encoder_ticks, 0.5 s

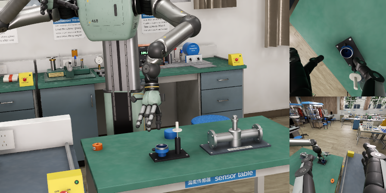R joints 65 58 -30 143 -61 -18 -156, 507 -78 1427, 68 67 -29, 71 -70 7, 126, tips 0 -75 145, 23 74 147, 0 74 147, -23 74 147. L joints 64 45 -81 74 -63 -23 101, 631 338 937, 25 5 -97, -95 19 -24, 79, tips 0 51 145, 23 -101 130, 0 -45 147, -23 -101 130. Torso joints 910. Base. Camera 2204 686 1437, -95 -23 -23, -22 97 -5
2782,2711,1704,3671,1354,1845,269,126,0,-75,145,23,74,147,0,74,147,-23,74,147,2778,2561,1125,2895,1336,1784,3198,79,0,51,145,23,-101,130,0,-45,147,-23,-101,130,910,0,0,2048

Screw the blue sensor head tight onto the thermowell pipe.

2783,2711,1704,3672,1353,1845,270,126,0,-75,145,23,74,147,0,74,147,-23,74,147,2768,2428,1202,2575,1211,1863,3451,78,0,49,145,23,-103,129,0,-47,147,-23,-103,129,910,0,0,2048
